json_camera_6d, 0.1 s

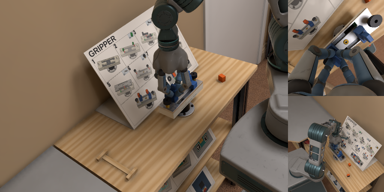R 93 -20 948, 14 77 62, 76 32 -56, 16, tips 0 -16 156, 14 0 157, 0 18 157, -15 0 157. Base. Camera 722, -14 -76 -64
{"arm": {"position": [0.093, -0.020, 0.948], "rotation": [0.631, -0.551, 0.546, 0.764, 0.318, -0.562], "gripper": 0.016, "thumb": [0.000, -0.016, 0.156], "index": [0.014, 0.000, 0.157], "middle": [0.000, 0.018, 0.157], "ring": [-0.015, 0.000, 0.157]}, "base": [0.000, 0.000, 0.000]}

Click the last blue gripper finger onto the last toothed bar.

{"arm": {"position": [0.092, -0.017, 0.951], "rotation": [0.631, -0.552, 0.545, 0.763, 0.316, -0.564], "gripper": 0.001, "thumb": [0.000, 0.002, 0.146], "index": [-0.014, 0.000, 0.138], "middle": [-0.001, -0.010, 0.139], "ring": [0.012, 0.000, 0.139]}, "base": [0.000, 0.000, 0.000]}
